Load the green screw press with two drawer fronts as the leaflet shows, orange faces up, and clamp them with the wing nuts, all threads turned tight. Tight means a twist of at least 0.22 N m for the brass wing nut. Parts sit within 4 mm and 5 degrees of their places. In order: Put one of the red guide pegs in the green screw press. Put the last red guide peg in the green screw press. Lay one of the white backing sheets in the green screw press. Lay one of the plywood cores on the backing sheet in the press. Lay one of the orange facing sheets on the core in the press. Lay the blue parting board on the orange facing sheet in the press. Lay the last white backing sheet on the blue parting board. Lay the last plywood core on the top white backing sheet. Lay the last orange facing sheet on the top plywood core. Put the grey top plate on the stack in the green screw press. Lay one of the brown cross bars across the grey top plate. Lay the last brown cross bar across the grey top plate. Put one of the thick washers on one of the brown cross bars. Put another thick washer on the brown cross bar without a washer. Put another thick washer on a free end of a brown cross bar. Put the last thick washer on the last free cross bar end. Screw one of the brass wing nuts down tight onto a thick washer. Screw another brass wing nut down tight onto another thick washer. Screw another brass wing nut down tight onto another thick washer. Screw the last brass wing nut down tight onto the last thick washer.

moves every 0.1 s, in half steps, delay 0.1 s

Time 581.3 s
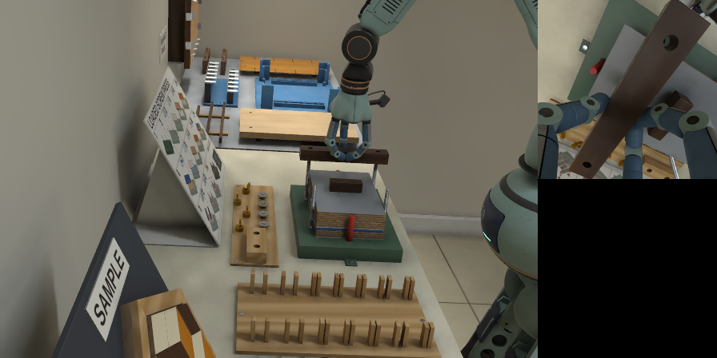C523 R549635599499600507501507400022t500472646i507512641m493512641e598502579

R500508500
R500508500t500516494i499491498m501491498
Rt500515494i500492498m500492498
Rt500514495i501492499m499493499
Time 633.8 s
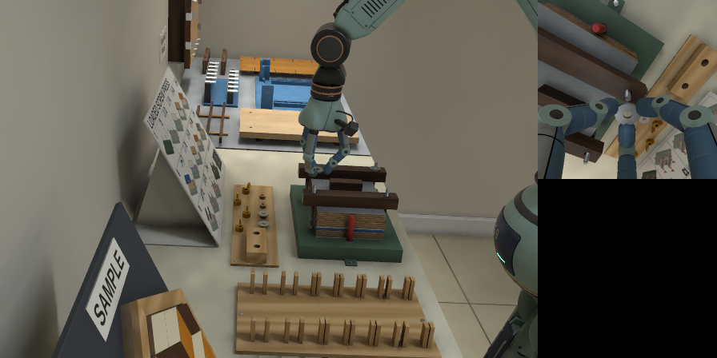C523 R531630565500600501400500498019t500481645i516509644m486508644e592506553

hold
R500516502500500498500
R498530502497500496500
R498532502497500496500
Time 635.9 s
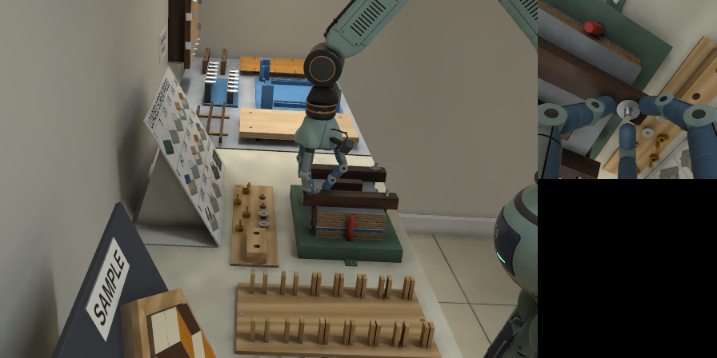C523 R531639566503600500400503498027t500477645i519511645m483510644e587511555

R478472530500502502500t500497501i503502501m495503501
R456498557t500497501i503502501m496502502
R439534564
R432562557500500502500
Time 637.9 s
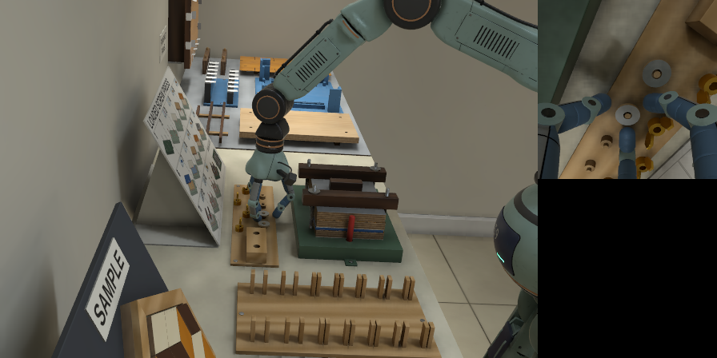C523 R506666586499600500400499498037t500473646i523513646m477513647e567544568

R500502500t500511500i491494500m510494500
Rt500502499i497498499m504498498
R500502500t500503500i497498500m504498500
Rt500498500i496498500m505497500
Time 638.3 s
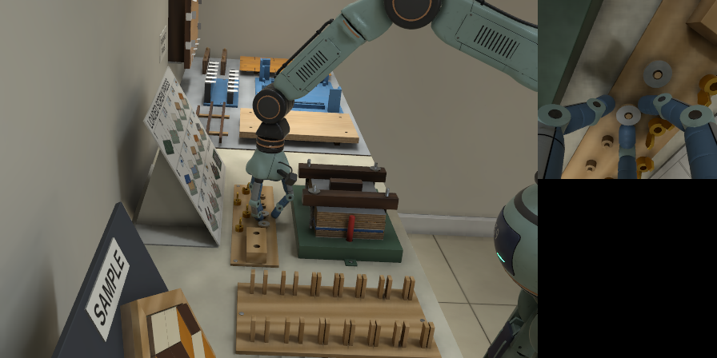C523 R506667586499600500400499498027t500477646i519511646m482510646e567544568

Ri497498501m503498501
Ri496498500m504498500
Rt500502500i498499499m503499499
Rt500506498i493496496m508496496
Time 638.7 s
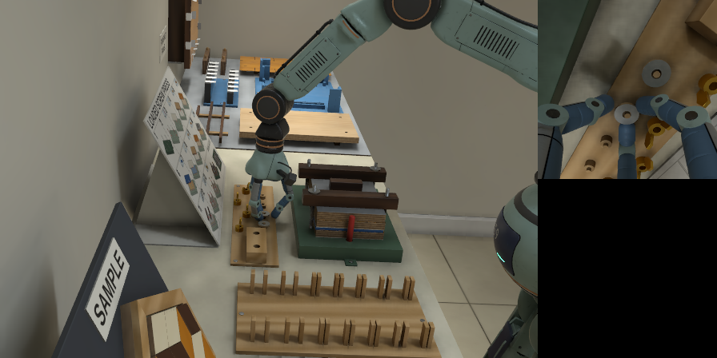C523 R506667586499600500400499498024t500476647i516509647m484509647e567544568

R500500500t500510496i488494493m513493493
R500494500t500510496i487493493m514493492
R502474500m513493493
R506452499i488494494
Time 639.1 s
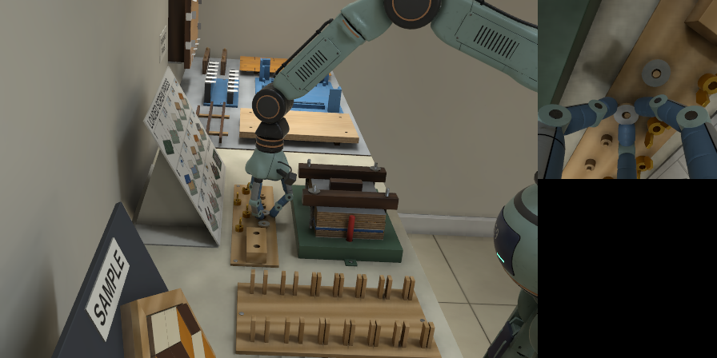C523 R507664586499600500400499498019t500480645i515508645m486507646e568542567

R523432494500500502500t500507497
R549420487501502504500
R570418481m513495494
R585422477498504498500
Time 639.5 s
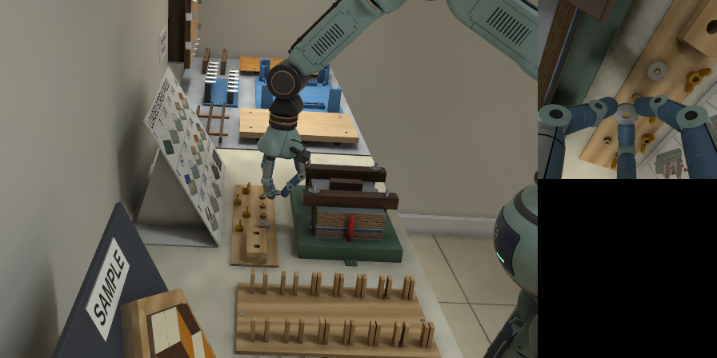C523 R518646583497600500400497499019t500480645i515508645m486507646e577525565

R593430474
R597436471499502496500
R604448468
R608460465499500496500
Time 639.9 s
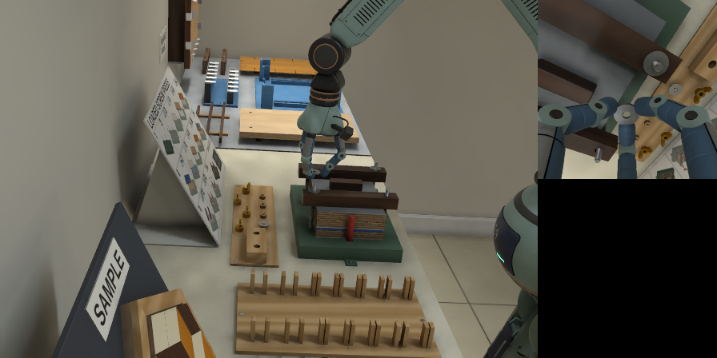C523 R540634576498600500400498501019t500480645i515508645m486508646e593507560

R610468463499498494500
R609472461
R605476462499498496500
R594484465500496498500
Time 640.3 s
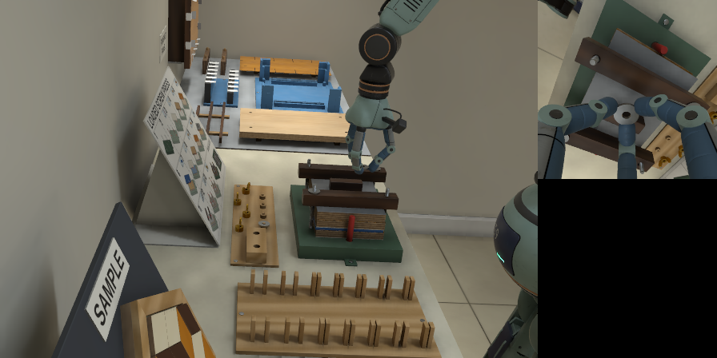C523 R561628569499600500400499499019t500480645i515508645m486508646e610495554

R561504478
R529520490500498500500
R506518497
hold
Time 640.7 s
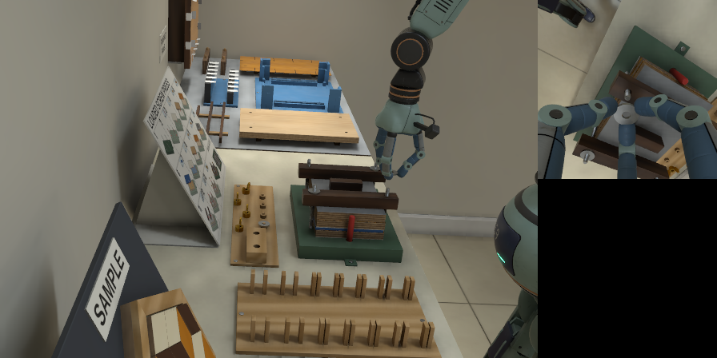C523 R569630566499600500400499498019t500480645i515508645m486508646e613493553

Ri487495494m513494493
hold
R498502500
R498516500
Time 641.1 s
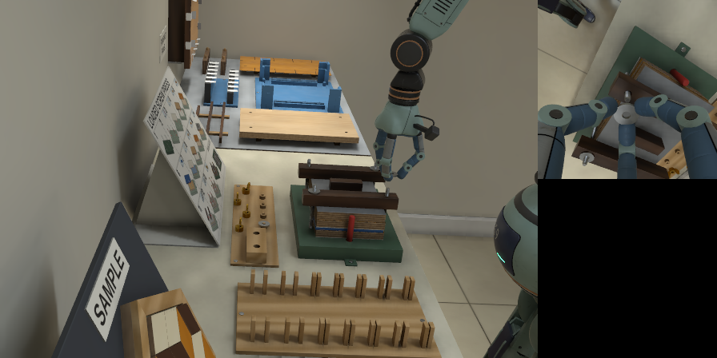C523 R569630566499600500400499498019t500480645i515508646m486508646e613494553

R498528500500500498500
R498530500
R498524500
R500520500
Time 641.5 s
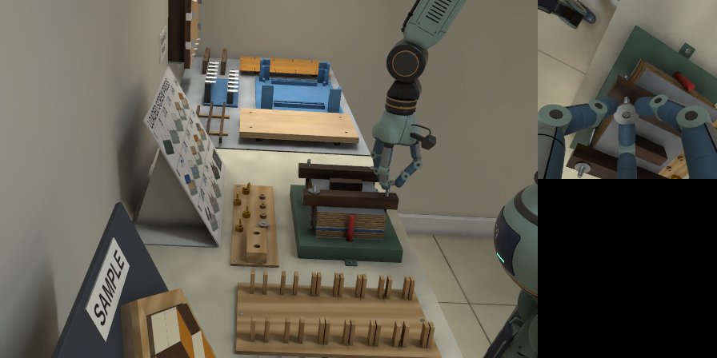C523 R568636566500600500400500498019t500480645i515508646m486508646e607497555

R500518500
R500516500
R500514500
R500510500
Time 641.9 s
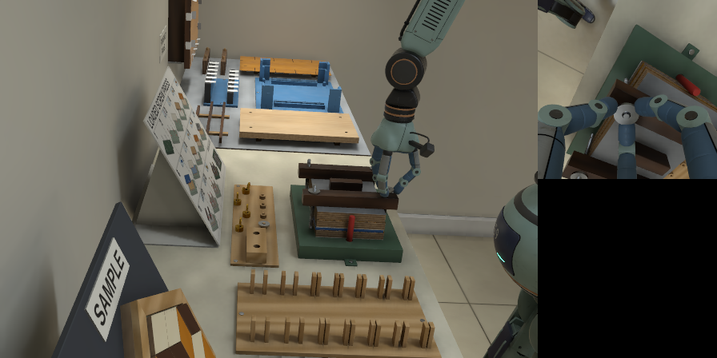C523 R569640566500600500400500498019t500480645i515508646m486507646e604498555

hold
Rm513496494
hold
Rt500505498i490496496m510497496
R500500500t500502500i497499499m503499499
R500498500t500499500i501500500m499500500
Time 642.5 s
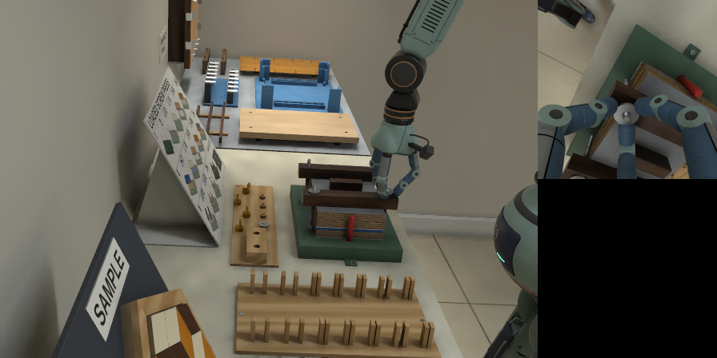C523 R569640566500600500400500498019t500480645i515508646m486508646e604499556

Rt500497500i503502500m497501500
Rt500495500i504502500m496502500
Rt500493500i507505500m492505500
R500496500t500496500
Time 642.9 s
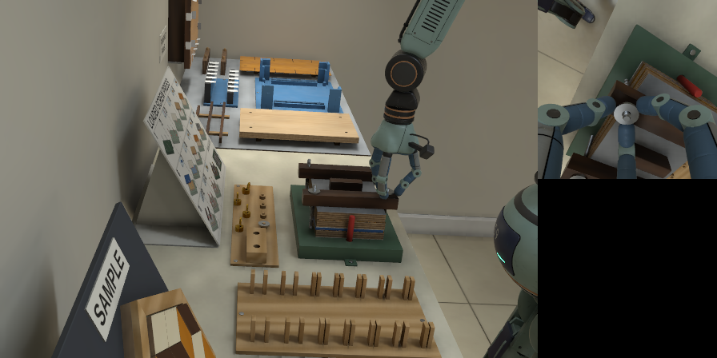C523 R569640566500600500400500498027t500476646i519510646m483509646e604499556

R498474500500502498500t500498501
R490454503500504498500
R458454515500510498500
R419466529500516498500
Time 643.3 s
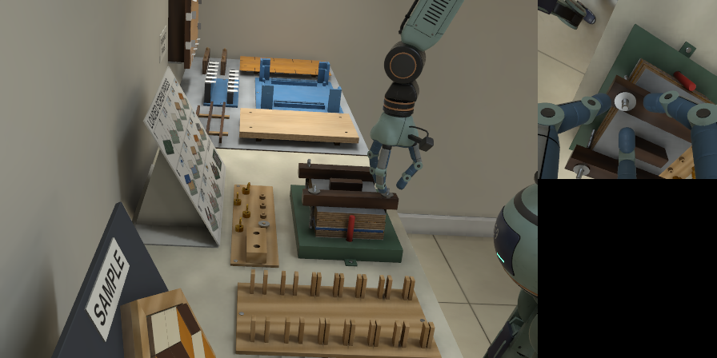C523 R567633567501600500400501500038t500473647i524513646m476513646e608496554

R391486539500518500500
R378504539500516502500
R374520535501514506500
R379532531501512506500
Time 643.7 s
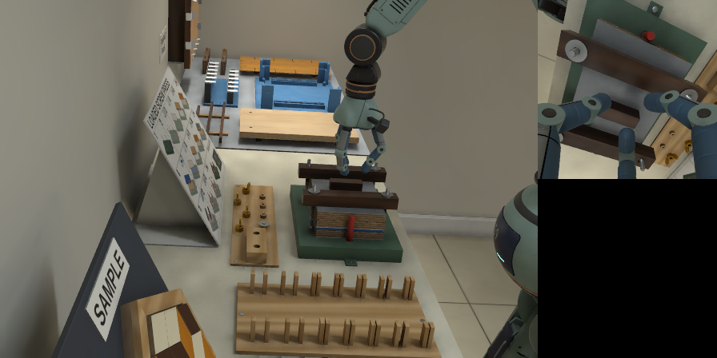C523 R539632576500600500401500514038t500473647i524514646m476513646e595505559

R382546522501510506500
R384558512503508506500
R392572498503508504500
R407580488500510502500
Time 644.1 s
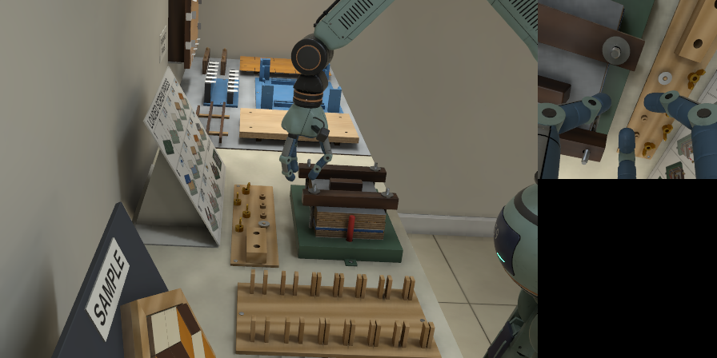C523 R517642579498600501402498520038t500473647i524514646m476513646e578523562

R442572477498510500500
R477556471497506496500
R495530481
R499510492500502500500
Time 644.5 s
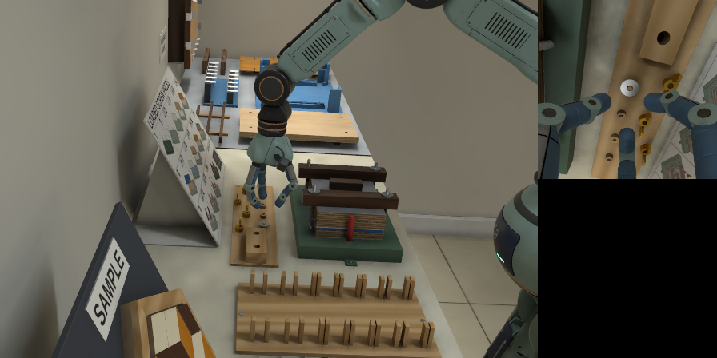C523 R507656574501600499403501525038t500473647i524514646m476513646e569535560

hold
hold
R502522500500498502500
R502544500501498504500
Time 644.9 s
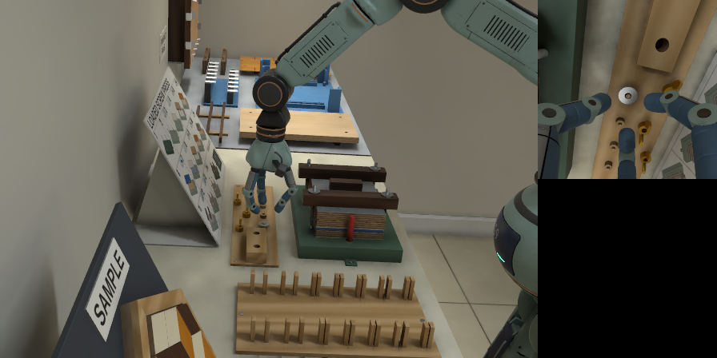C523 R507656574501600500403501526038t500473647i524514646m476513646e569536560

R502552500
R500544500
R500526500
hold
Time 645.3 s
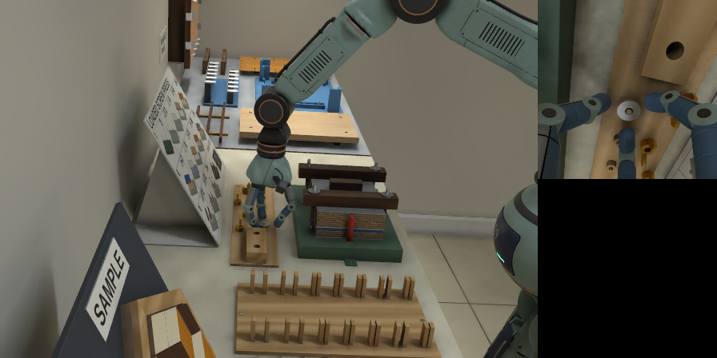C523 R507666574499600500403499525038t500473647i524514646m476513646e566541561

R500500500
hold
Rt500506500i496498501m505498501
R500502500t500511500i491495501m510495501
Rt500501499i490494500m510495500
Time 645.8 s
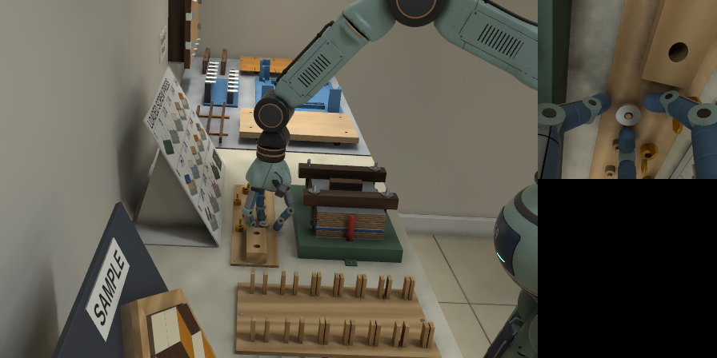C523 R507667574499600500403499525036t500474647i523513647m478513647e566541561

Rt500504497i498499498m502499498
Rt500507496i496498496m504498496
Rt500512495i492496494m508496494
Rt500512495
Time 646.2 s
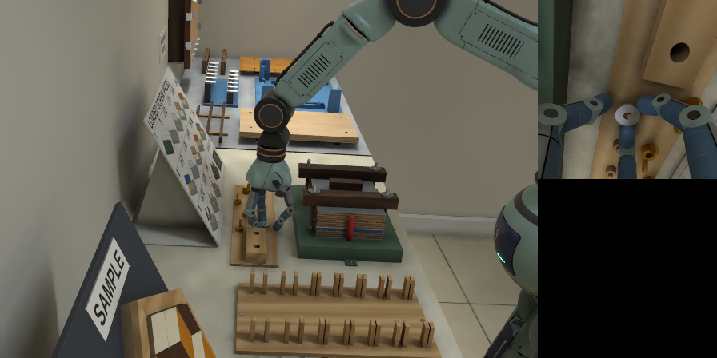C523 R507667574499600500403500525025t500475647i517510645m484509644e566541561

hold
R496500501502500502500t500513496i491495496m508495496
hold
Ri492495496
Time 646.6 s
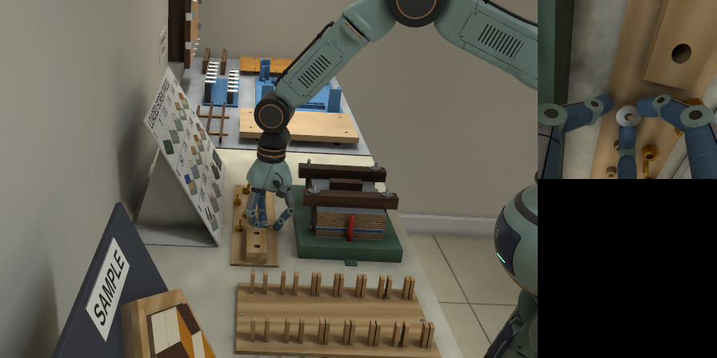C523 R507667574500600501403499525025t500476647i516510644m485508644e566541561

R500500500500500500500t500513495m508496496
hold
Ri492494496m509496496
R498500500
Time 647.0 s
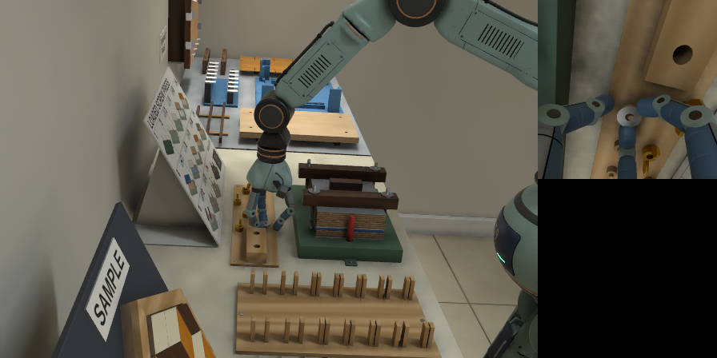C523 R508667574500600500403500525024t500477647i516510645m485509644e566541561

hold
Ri491495496
hold
hold
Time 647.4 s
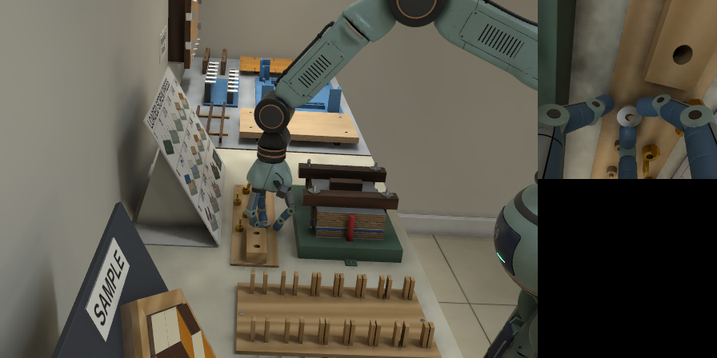C523 R508667574500600500403500525024t500477647i516509645m485509644e566541561

hold
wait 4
Rm508494496
hold
Ri491495496
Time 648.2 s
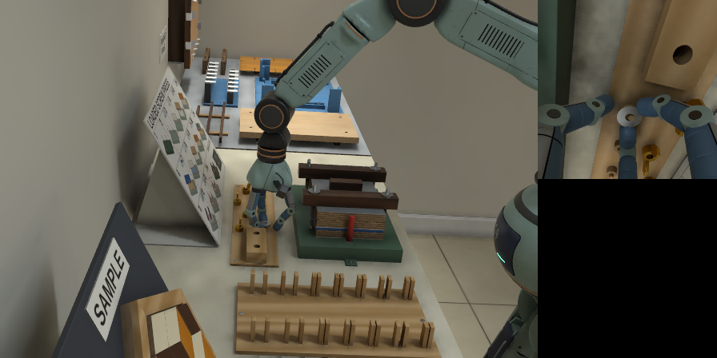C523 R508667574500600500403500525024t500477647i516510645m484509644e566541561

Rm509495496
Rm509496496
hold
hold
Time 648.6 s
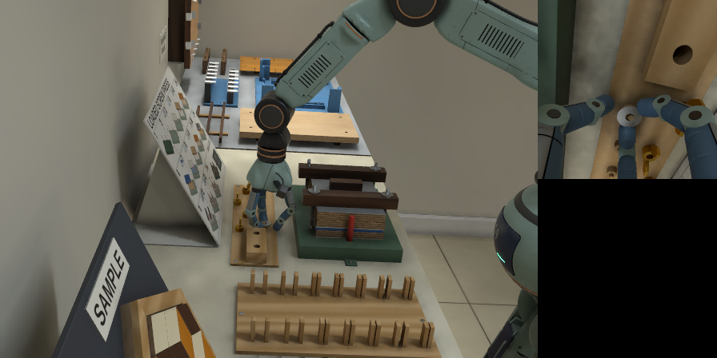C523 R508667574500600500403500525024t500477647i516510645m485509644e566541561

hold
Ri491495495
hold
hold
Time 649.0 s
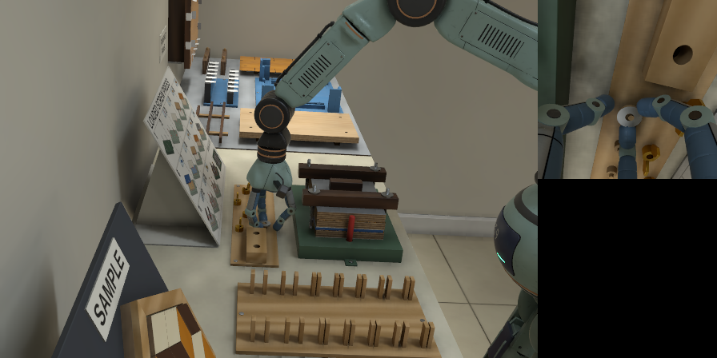C523 R508667574500600500403500525024t500477647i516510645m485509644e566541561

hold
Ri491495496
hold
hold
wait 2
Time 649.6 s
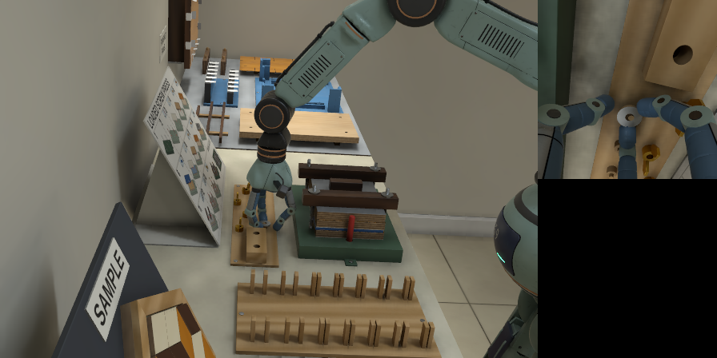C523 R508667574500600500403500525024t500477647i516510645m485509644e566541561

hold
hold
hold
hold
hold
hold
hold
hold
hold
Rm509496496
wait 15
R494500501t500508497i494497497m507497497
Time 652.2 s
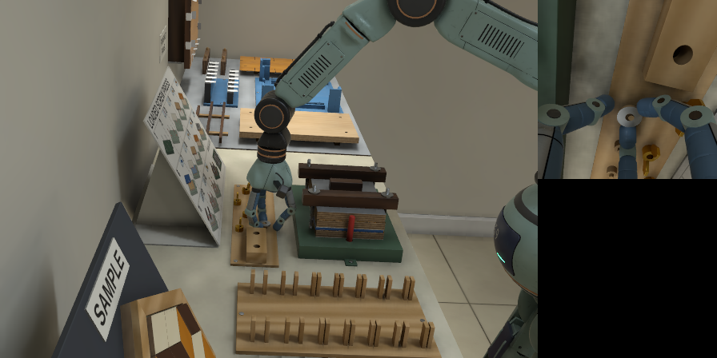C523 R508667574500600500403500525024t500477647i516510645m485509645e566541561

R494498501t500502499i498499499m502499499
R494498501t500499500i501501500m499501500
Rt500498500i502502500m498502500
Rm498502500
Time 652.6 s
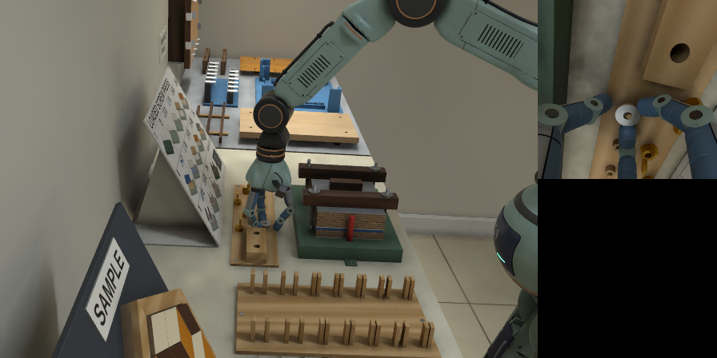C523 R507667574500600501403500525028t500473647i517511645m484510645e566542561

hold
R500498500t500499499i503501500m497501500
R498496500497500496500t500498499m498501500
R498494500497500492500t500499499m497501500
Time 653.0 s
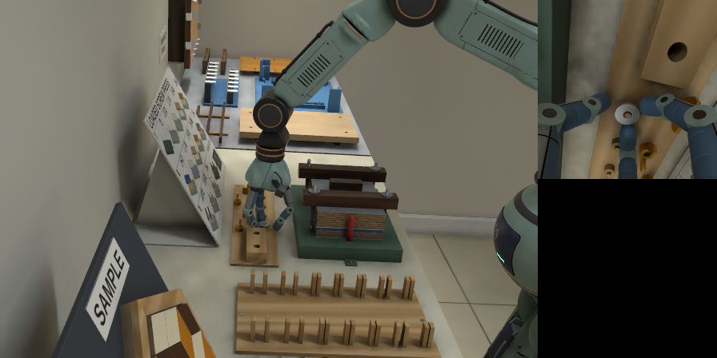C523 R507666574501600500403501525032t500472647i520512645m481511645e566542561

R498496502497500492500i503501501m497502501
Rm496502501
R500500500500500500500i503501502m497502502
Ri502501501m497501501
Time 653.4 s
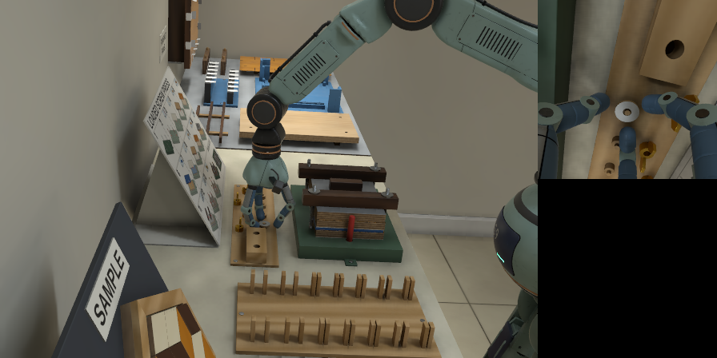C523 R507666574504600499403504525037t500472646i522513646m478513646e566543561

Ri502501501
Rt500505500i496497500m504497500
R500502500t500511500i490494500m510494500
R500506500t500511500
Rt500501500i497499499m502499499
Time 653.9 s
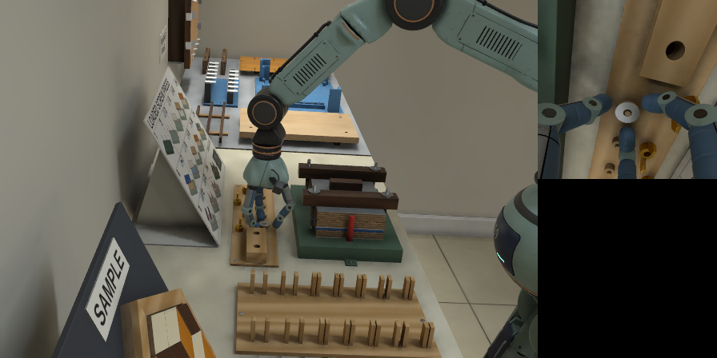C523 R507666574504600499403504525023t500481646i517509647m483510647e565543561

Rt500504498i493496497m507496497
Rt500508496i489494494m511494494
Rt500511495i486492493m513493493
Rt500509496
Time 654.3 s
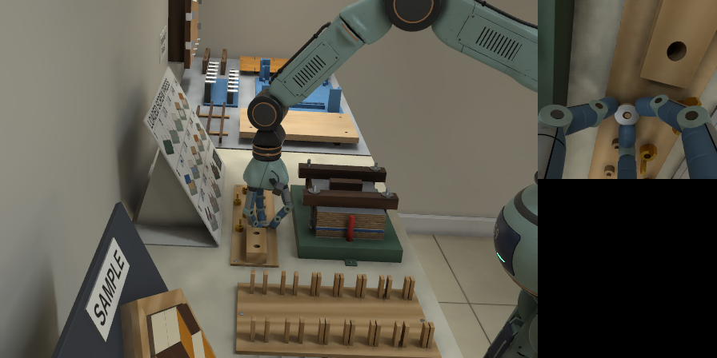C523 R507666574504600499403504525019t500482646i515508646m485508645e565544561

hold
Ri487494494
hold
R500496498
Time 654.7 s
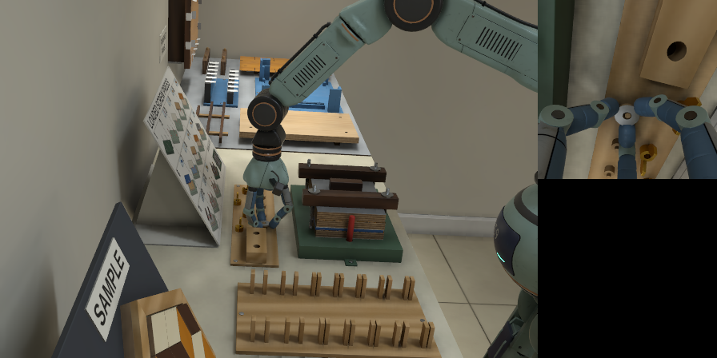C523 R507666574504600499403504525019t500482645i515508646m485508645e565544561

R500478498
R501456504500502500500
R506436525500506502500
R517426548500512502500
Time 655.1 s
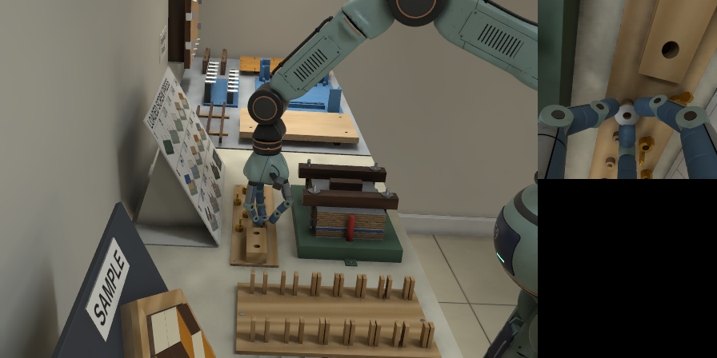C523 R507660574503600499403504526019t500482645i515508646m485508645e568537562

R535422559500518502500
R552418565500522500500
R563416565498524498500
R569420564498524498500
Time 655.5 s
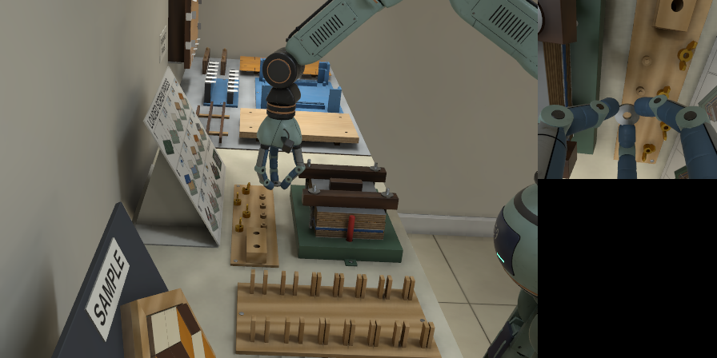C523 R517640589502600498409502541019t500482645i515508646m485508645e579523567

R568426562500524500500
R563440553500524500500
R543474532500518500500
R520508513
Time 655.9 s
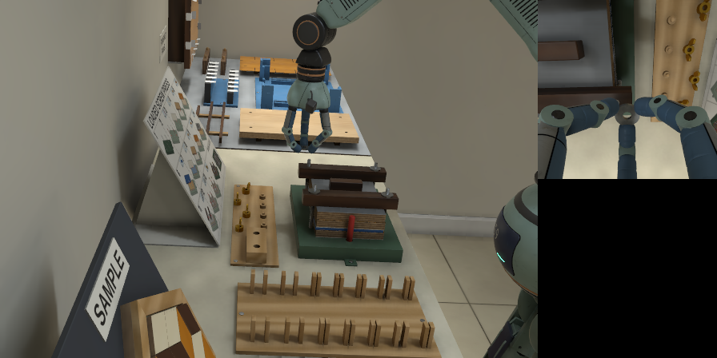C523 R529628600500600497416502555019t500482645i515508646m485508645e591512571

R505516503t500508497i486495493m512494494
hold
R498500500500502500500
R500500500
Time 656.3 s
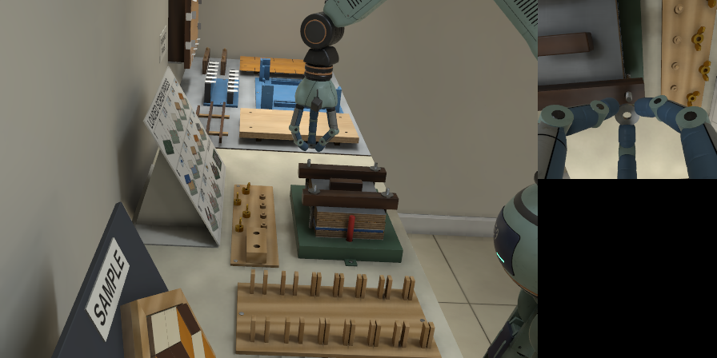C523 R530630600501600497417502556019t500482646i514509646m485508645e590513571

hold
hold
hold
R498514500500500498500
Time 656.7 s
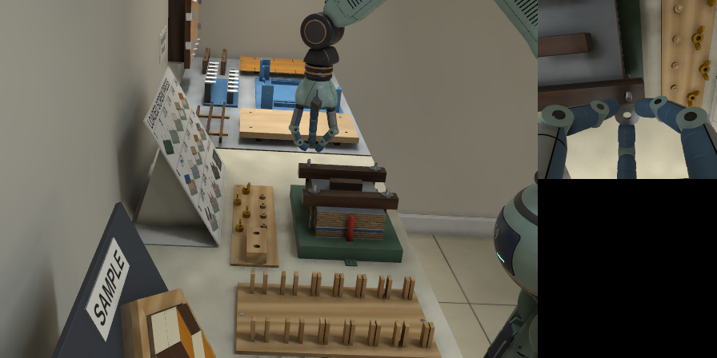C523 R530630600500600497418502557019t500482646i514509646m484508645e590513571

R496528499
R496530499500500498500
R498524498i487493493
R500518498
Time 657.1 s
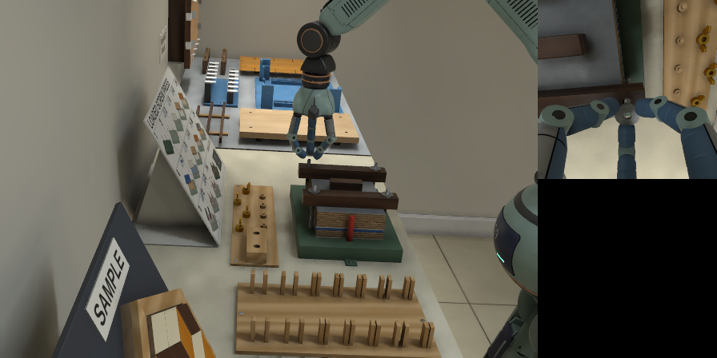C523 R530637600502600497418503557019t500482646i514509646m485508645e587516572

R500516500
R500516500m513495495
R500514500
R500508500
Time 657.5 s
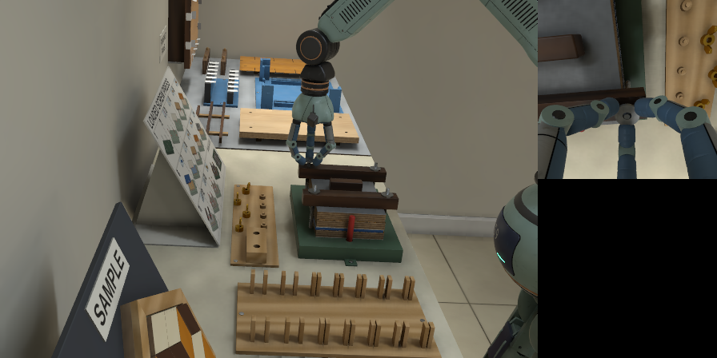C523 R530639600502600497418503557019t500482646i514508646m484509646e586518573

R500502500
Rm514494493
hold
Rt500506498i490496495m510495495
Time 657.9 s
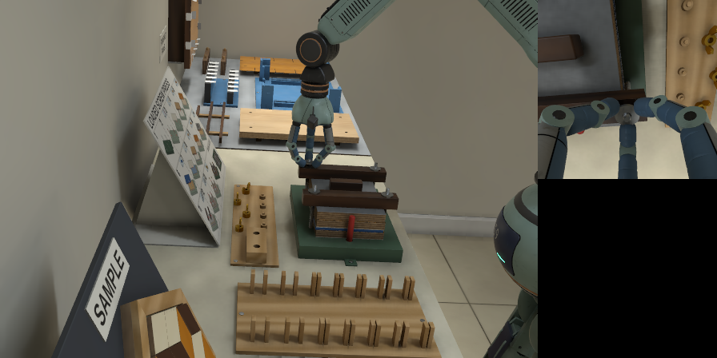C523 R530640600502600497418503557019t500482645i515508646m485510646e586518573

R500498500t500502499i496499498m503498498
Rt500499500i501501500m499500500
R500498500t500497500i503502500m497501500
Rt500495500i504503500m496502500
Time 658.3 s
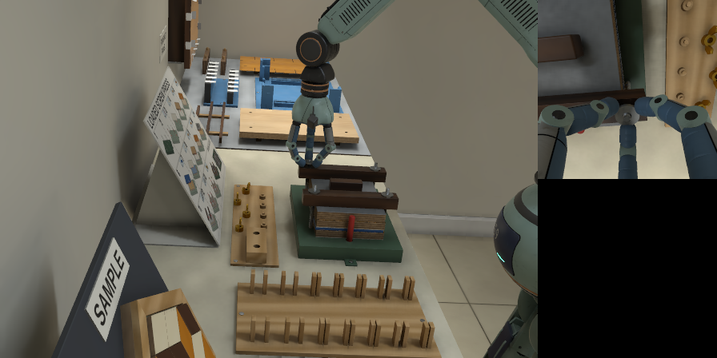C523 R530639600502600497418503557023t500480646i517509646m483511646e586518573

Rt500493500i506504500m494503500
R500496500
R500478500500500498500t500497501i504502501m497501500
R494458501500498498500
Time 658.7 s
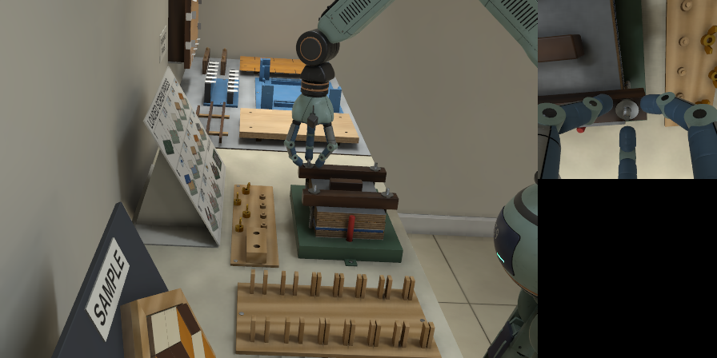C523 R530638600503600497418504557035t500474646i522512646m478513646e586517573

R469456511498494498500
R444474521495492497500
R428510531497490496500
R423540536500488498500
